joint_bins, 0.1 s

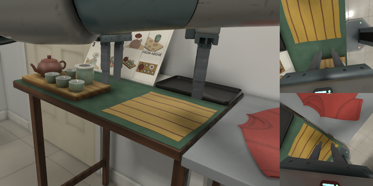R joints 99 63 -90 123 -81 95 -54, 486 -335 101, -1 0 -100, -91 -41 1, 40. L joints 94 11 -88 108 95 -92 7, 486 -51 71, -1 0 -100, -100 1 1, 40. Torso joints 576. Base. Camera -40 -533 271, 77 54 -32, 59 -81 6

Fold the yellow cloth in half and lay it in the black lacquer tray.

123 126 126 124 123 124 144 79 126 122 128 117 126 129 122 79 128 128 128 128
